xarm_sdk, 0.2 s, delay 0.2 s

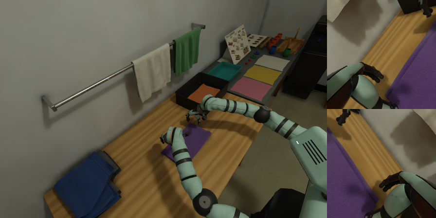R 774 -131 854, -7 -1 -100, 98 17 -7, 59, tips 13 3 105, 18 75 105, 3 75 105. L 783 110 858, -7 1 -100, -98 18 7, 58, tips 13 -4 104, 18 -75 106, 3 -75 105. Base. Camera 390 486 1644, 53 -51 -68, -74 -66 -9
right.set_servo_cartesian([774.4, -130.7, 854.4, -175.8, -0.2, 99.8])
right.set_gripper_position(619)
right.move_thumb(12.9, 3.4, 104.7)
right.move_index(18.0, 74.6, 105.4)
right.move_middle(3.5, 74.8, 105.0)
left.set_servo_cartesian([783.4, 109.7, 857.6, 175.9, -0.1, -100.6])
left.set_gripper_position(615)
left.move_thumb(12.5, -3.9, 104.2)
left.move_index(17.7, -75.0, 105.6)
left.move_middle(3.3, -74.6, 105.0)
base.move(0.0, 0.0, 0.0)

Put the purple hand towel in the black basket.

right.set_servo_cartesian([775.9, -130.3, 854.8, -175.8, -0.2, 99.5])
right.set_gripper_position(618)
right.move_thumb(13.1, 3.3, 104.7)
right.move_index(18.0, 74.4, 105.5)
left.set_servo_cartesian([784.9, 109.4, 857.9, 175.9, 0.2, -100.3])
left.move_thumb(12.7, -4.4, 104.2)
left.move_index(17.8, -75.4, 105.4)
left.move_middle(3.8, -75.0, 105.6)
base.move(0.0, 0.1, 0.0)
